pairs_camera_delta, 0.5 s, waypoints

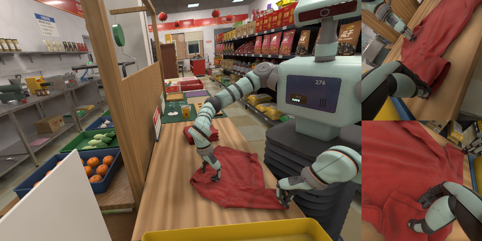R 117 227 718, -22 80 56, 80 48 -37, 33, tips 12 17 104, 17 63 105, 4 62 105. L 341 262 553, 11 92 37, 91 6 -40, 0, tips 10 -38 105, 18 -38 104, 2 -40 107. Base. Camera 1333, -10 -92 -37

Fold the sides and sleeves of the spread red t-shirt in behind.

R: position x=-1 y=+4 z=+1 rotation rx=-5.3 ry=+3.9 rz=-6.8 grip=-10 thumb thumb_x=+0 thumb_y=+5 thumb_z=+0 index index_x=+0 index_y=-4 index_z=+0 middle middle_x=+0 middle_y=-4 middle_z=+0 | L: thumb thumb_x=+5 thumb_y=-22 thumb_z=-10 index index_x=-2 index_y=+12 index_z=-5 middle middle_x=+3 middle_y=+9 middle_z=-5 | base forward=+0 left=+0 turn_left=+0.0
